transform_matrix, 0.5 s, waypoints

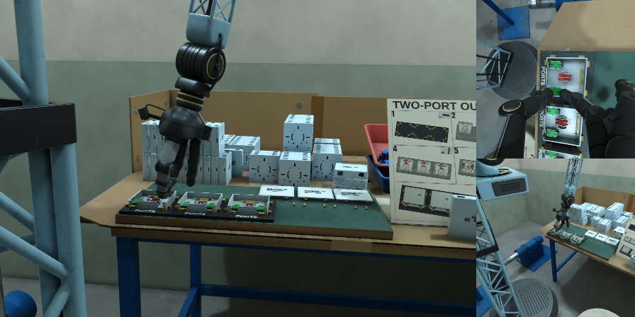R 475 152 78, -23 19 -95, 92 36 -15, 10, tips 0 -17 176, 30 112 167, 0 17 179, -30 112 166. Base. Camera -257 -421 339, 86 46 -21, 47 -88 1
matrix: -0.310 0.922 -0.232 0.475 0.915 0.355 0.190 0.152 0.257 -0.154 -0.954 0.078; gripper: 0.010; thumb: 0.000 -0.017 0.176; index: 0.030 0.112 0.167; middle: 0.000 0.017 0.179; ring: -0.030 0.112 0.166
base: 0.000 0.000 0.000

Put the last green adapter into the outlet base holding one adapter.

matrix: -0.315 0.920 -0.232 0.473 0.912 0.361 0.195 0.153 0.264 -0.150 -0.953 0.072; gripper: 0.000; thumb: 0.000 -0.013 0.175; index: 0.030 0.113 0.166; middle: 0.000 0.011 0.177; ring: -0.030 0.113 0.166
